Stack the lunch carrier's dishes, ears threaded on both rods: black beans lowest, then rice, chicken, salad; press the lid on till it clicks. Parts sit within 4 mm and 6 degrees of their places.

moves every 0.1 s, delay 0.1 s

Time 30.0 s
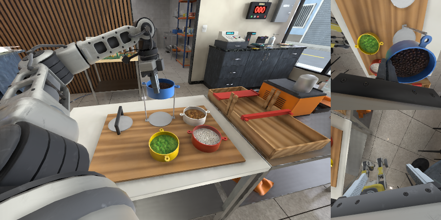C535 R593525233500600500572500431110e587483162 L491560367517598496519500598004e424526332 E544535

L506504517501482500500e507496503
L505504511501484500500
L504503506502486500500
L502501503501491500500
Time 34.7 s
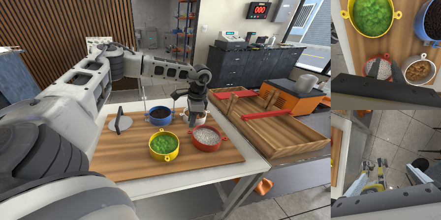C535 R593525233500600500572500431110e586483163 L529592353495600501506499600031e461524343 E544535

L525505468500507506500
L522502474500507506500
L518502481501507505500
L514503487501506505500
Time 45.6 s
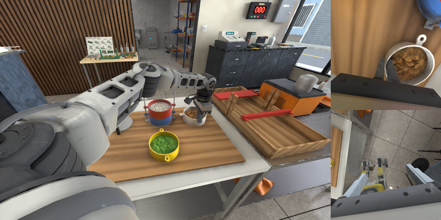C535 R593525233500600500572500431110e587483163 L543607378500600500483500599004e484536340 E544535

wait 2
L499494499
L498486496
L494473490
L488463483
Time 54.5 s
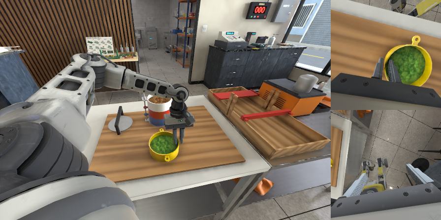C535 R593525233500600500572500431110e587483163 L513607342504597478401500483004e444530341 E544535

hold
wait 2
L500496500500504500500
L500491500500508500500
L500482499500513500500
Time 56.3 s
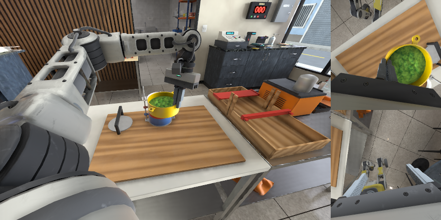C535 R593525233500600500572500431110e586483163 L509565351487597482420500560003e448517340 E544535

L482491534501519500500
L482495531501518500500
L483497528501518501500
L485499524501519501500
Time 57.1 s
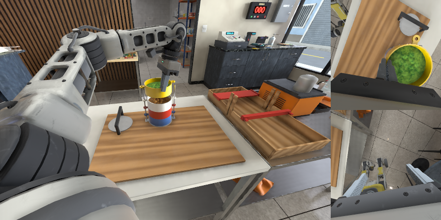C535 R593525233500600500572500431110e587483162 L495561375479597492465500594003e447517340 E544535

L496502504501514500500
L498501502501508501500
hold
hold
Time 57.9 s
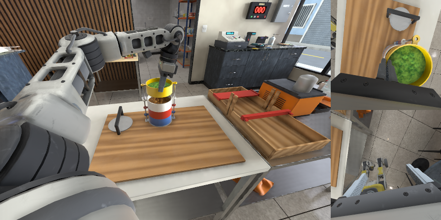C535 R593525233500600500572500431110e587483162 L493563377477597498486499599003e446518340 E544535

L500508500
L500509500
L500513500
L500516500
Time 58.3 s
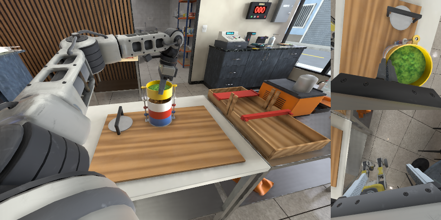C535 R593525233500600500572500431110e587483162 L493566377477597497486500599003e445519340 E544535

L500512500
L500506500500500500527
hold
hold
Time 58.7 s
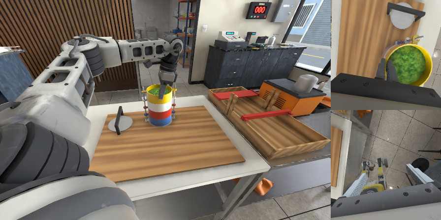C535 R593525233500600500572500431110e587483162 L493572377477597497486500599022e445521340 E544535

hold
hold
hold
L500496500500504499500
L498492500500508499500
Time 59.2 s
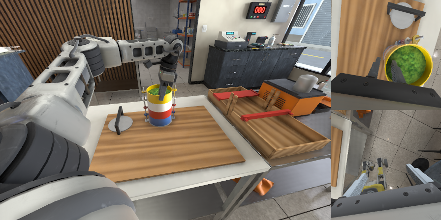C535 R593525233500600500572500431110e587483163 L493572377477597497486500599030e445521340 E544535

L492487499500512498500e489494496
L486483497500516497516
L476483496500518497500
L467487495500518498500
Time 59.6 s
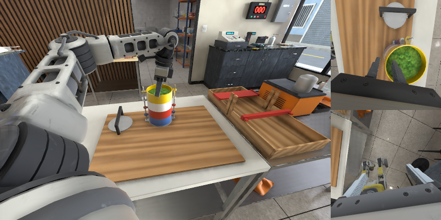C535 R593525233500600500572500431110e587483163 L489565376481598502507499600046e440519338 E544535

L463493495499518498500
L462498496499518498500
L462506499499518497500
L463513501498518497500
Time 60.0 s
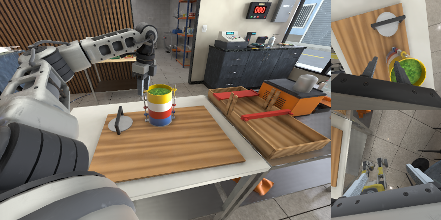C535 R593525233500600500572500431110e587483163 L475563374485599506531499595046e424524333 E544535

L466519503498518498500
L470524506499518498500
L473528508499518498500
L474529509498517499500
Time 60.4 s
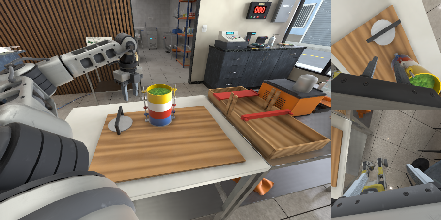C535 R593525233500600500572500431110e587483163 L460571376491599507555499583046e413533325 E544535

L474528509498518499500
L475526508498518498500
L476524507498518498500
L478520506498518498500
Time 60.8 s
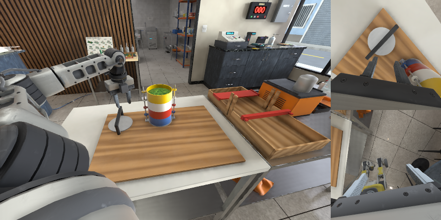C535 R593525233500600500572500431110e587483163 L449583379495600506575500566046e407537320 E544535

L481517505498518499500e496507494
L484515503498518499500
L488513502498518499500
L491511501497518499500
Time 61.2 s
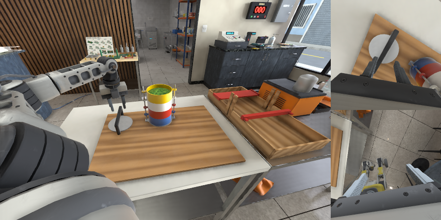C535 R593525233500600500572500431110e587483163 L439591382499600503592500540046e405540317 E544535

L496507501498517499500
L499505500498514500500
L500502500499508500500
L500500500
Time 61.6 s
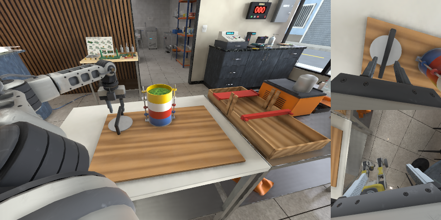C535 R593525233500600500572500431110e587483163 L438594382500600500598500519046e405540317 E544535

hold
L500500500
L500501500
L500505500
L500510500
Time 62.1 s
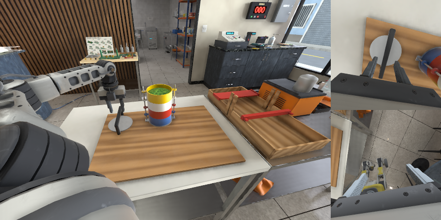C535 R593525233500600500572500431110e586483163 L438595382500600500599500517046e405540317 E544535

L500518500
L499526499
L499528500
L500526500
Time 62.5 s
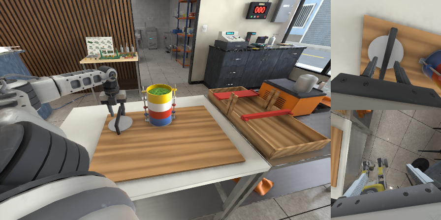C535 R593525233500600500572500431110e586483163 L438602382500600500599500517046e405539317 E544535

L501521500
L500517500
L499512500
L500506500
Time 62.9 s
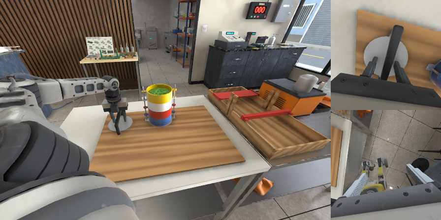C535 R593525233500600500572500431110e586483163 L438612382500600500599500517046e407538319 E544535

L500503500
hold
L500500500
L500499500500500500460
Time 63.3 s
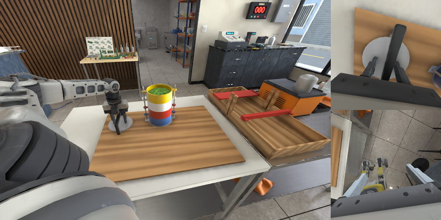C535 R593525233500600500572500431110e586483163 L437614382500600500599500517046e407538319 E544535

L500499500500500500460
L500500500500500500472
hold
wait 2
L500494500500496500500
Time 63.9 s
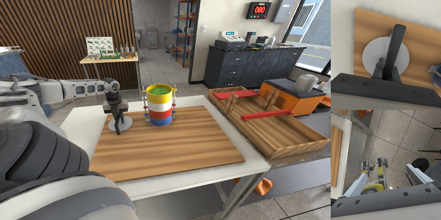C535 R593525233500600500572500431110e587483163 L438614382500600500599500517016e407538319 E544535

L500487500500492501500
L501474500500488500500
L503462500500484500500
L503454501500482500500
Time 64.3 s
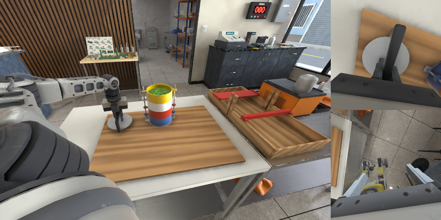C535 R593525233500600500572500431110e587483163 L438610382500600500597500525016e406539318 E544535

L505451501500481500500
L506450501499481500500
L508450502499482500500
L511450502500482500500
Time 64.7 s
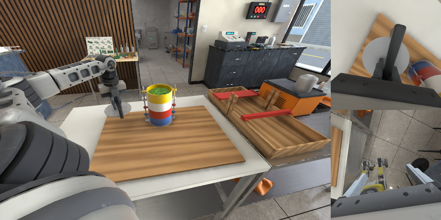C535 R593525233500600500572500431110e587483163 L439590382500600500586500551016e406538318 E544535

L513451503500482501500
L518454503500482501500
L525457504500482500500
L533464506500482500500
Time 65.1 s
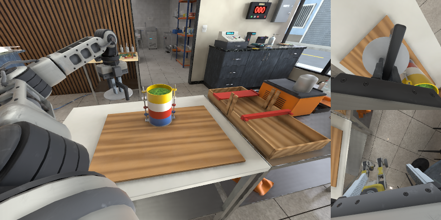C535 R593525233500600500572500431110e587483163 L444568383500600500569500572016e411533324 E544535

L540473508500482500500e527477517
L546484508500482500500e529479517
L548492509500482500500
L548502509500482500500
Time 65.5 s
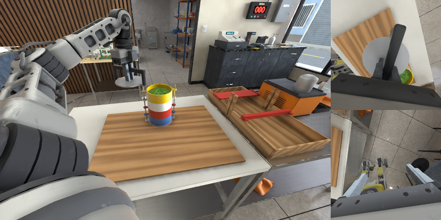C535 R593525233500600500572500431110e586483163 L459554386500600500547500588016e423524332 E544535

L546506509501482499500
L541507508501482500500
L535507507500482500500
L527508506500481500500
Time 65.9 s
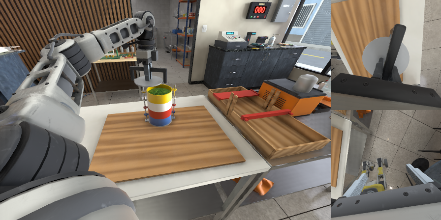C535 R593525233500600500572500431110e587483163 L482555390500600500517500598016e437521338 E544535

L519508504501482500500
L512506502501484499500
L506505501500486499500
L502503501500491500500
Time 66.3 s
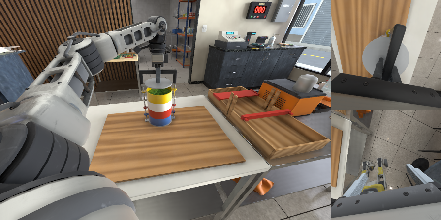C535 R593525233500600500572500431110e586483163 L491559392500600500491500600016e444521340 E544535

hold
hold
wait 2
L499499500
hold
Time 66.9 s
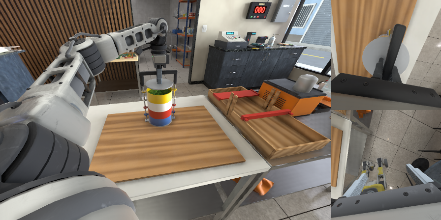C535 R593525233500600500572500431110e587483163 L492560392500600500483500599016e444521340 E544535

hold
L500499499
hold
hold
L500501500
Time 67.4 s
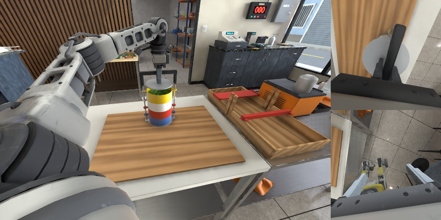C535 R593525233500600500572500431110e587483163 L491560392500600500483500599016e444521340 E544535

L500503501
L500505500
L500507500
L500509500
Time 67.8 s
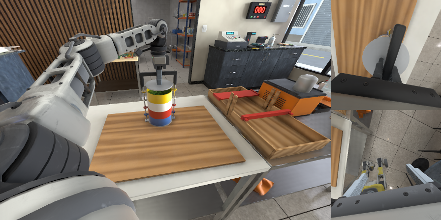C535 R593525233500600500572500431110e587483163 L491561392500600500483500599016e444521340 E544535

L500509500
L500509500
L500510500
L500511500
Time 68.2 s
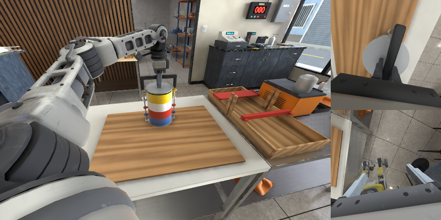C535 R593525233500600500572500431110e587483163 L491565392500600500483500599016e443523340 E544535

L500511500
L500514500
L500517500
L499518500e497501499
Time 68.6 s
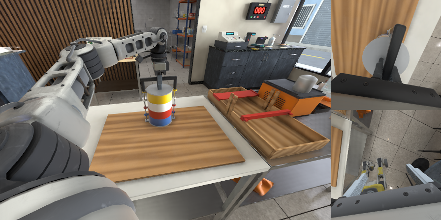C535 R593526233500600500572500431110e587483163 L492567393501600501483499599016e443524341 E544535

Le497502499
L499512500
L498506500
L499501500
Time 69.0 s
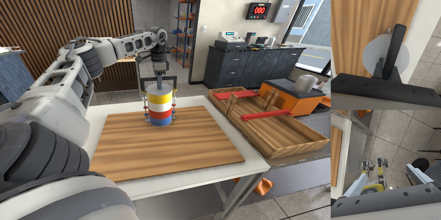C535 R593525233500600500572500431110e587483163 L492567393502600501483499599016e443523340 E544535

L499497500
L499496500
hold
hold
L499496500500500501535
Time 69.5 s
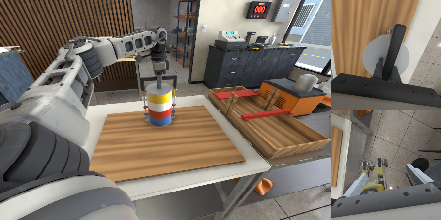C535 R593525233500600500572500431110e586483162 L492566392501600500483500599016e443523340 E544535

hold
hold
hold
L500498500500500500540
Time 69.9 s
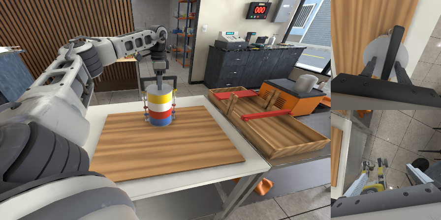C535 R593525233500600500572500431110e586483163 L491565392500600500483500599051e443522340 E544535

L500493499500500500540
L500483498500500500529
L500472497
L498466490
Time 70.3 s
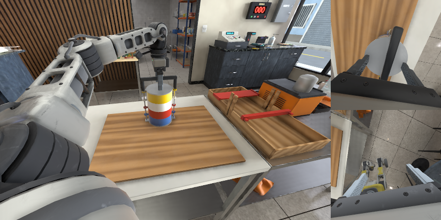C535 R593525233500600500572500431110e587483163 L491563392500600500483500599091e443521340 E544535

L494465479
L491470469
L490479461
L489488456
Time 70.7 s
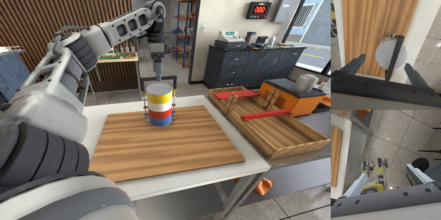C535 R593525233500600500572500431110e587483163 L489547384500600501483499599110e439518338 E544535

L489494454
L489498457
L491501463e481504491
L494502472e485501492
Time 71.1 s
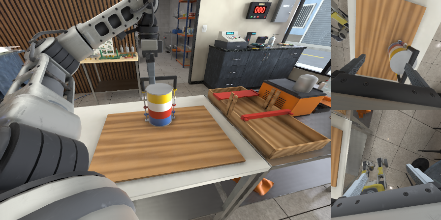C535 R593525233500600500572500431110e587483163 L485544365500600501483499599110e427521334 E544535

L496502482
L497501491
L499501496
hold
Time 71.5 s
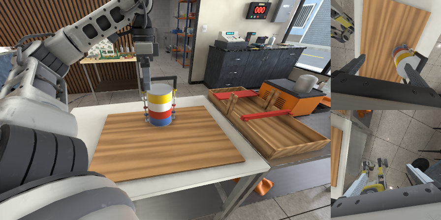C535 R593525233500600500572500430110e587483163 L483544356500600501483499599110e423522331 E544535

hold
hold
hold
hold
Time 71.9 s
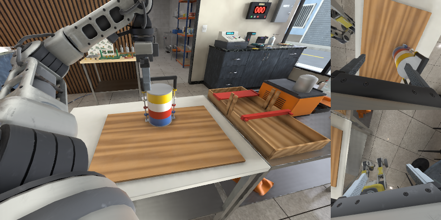C535 R593525233500600500572500431110e587483163 L483545356500600500483500599110e423522331 E544535

hold
hold
hold
hold
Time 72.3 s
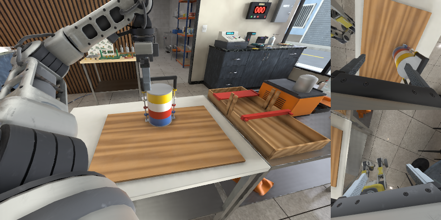C535 R593525233500600500572500431110e587483163 L483545356500600500483500599110e423522331 E544535

done
